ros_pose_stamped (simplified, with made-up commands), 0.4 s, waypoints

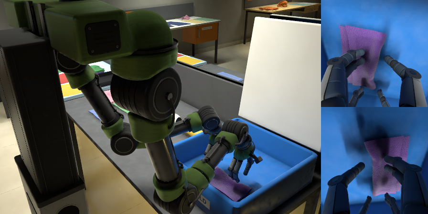R 563 -137 886, -5 1 -100, -100 1 5, 44, tips 0 -31 145, 12 30 147, -12 30 147. L 564 -2 886, -6 0 -100, 100 0 -6, 44, tips 0 31 145, 12 -30 147, -12 -30 146. Base. Camera -239 -725 1644, 53 74 -42, 80 -59 -4
right_pose: {position: {x: 0.5632, y: -0.1371, z: 0.8855}, orientation: {x: 0.704, y: -0.709, z: -0.020, w: 0.016}}
right_gripper: {position: 0.0440}
right_thumb: {thumb_x: 0.0000, thumb_y: -0.0312, thumb_z: 0.1453}
right_index: {index_x: 0.0115, index_y: 0.0301, index_z: 0.1466}
right_middle: {middle_x: -0.0115, middle_y: 0.0297, middle_z: 0.1467}
left_pose: {position: {x: 0.5641, y: -0.0022, z: 0.8857}, orientation: {x: -0.707, y: -0.707, z: 0.019, w: 0.021}}
left_gripper: {position: 0.0439}
left_thumb: {thumb_x: 0.0000, thumb_y: 0.0312, thumb_z: 0.1453}
left_index: {index_x: 0.0115, index_y: -0.0300, index_z: 0.1466}
left_middle: {middle_x: -0.0115, middle_y: -0.0295, middle_z: 0.1463}
base: {forward: 0.0000, left: 0.0000, turn_left: 0.000}

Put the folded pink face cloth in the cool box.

right_pose: {position: {x: 0.5649, y: -0.1097, z: 0.9703}, orientation: {x: 0.707, y: -0.707, z: -0.005, w: 0.003}}
right_gripper: {position: 0.0441}
right_thumb: {thumb_x: 0.0000, thumb_y: -0.0311, thumb_z: 0.1454}
right_index: {index_x: 0.0115, index_y: 0.0298, index_z: 0.1466}
right_middle: {middle_x: -0.0115, middle_y: 0.0304, middle_z: 0.1466}
left_pose: {position: {x: 0.5657, y: 0.0253, z: 0.9702}, orientation: {x: -0.708, y: -0.706, z: 0.006, w: 0.002}}
left_gripper: {position: 0.0436}
left_thumb: {thumb_x: 0.0000, thumb_y: 0.0311, thumb_z: 0.1454}
left_index: {index_x: 0.0115, index_y: -0.0306, index_z: 0.1464}
left_middle: {middle_x: -0.0115, middle_y: -0.0294, middle_z: 0.1464}
base: {forward: 0.0000, left: 0.0001, turn_left: 0.000}
